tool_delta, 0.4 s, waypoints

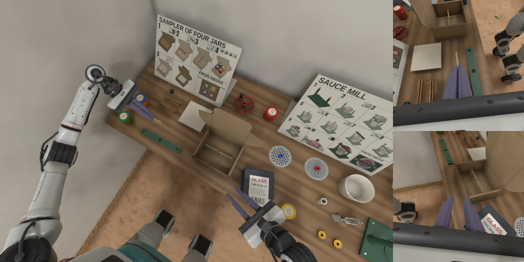R 90 686 -2, -44 70 56, 80 2 60, 26. L -242 705 313, 59 73 -34, -49 -1 -87, 2. Base. Camera 1624, -6 94 33, 100 6 0

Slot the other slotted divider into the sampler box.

R532493503506519552500 L562511529492538461498 B500500500
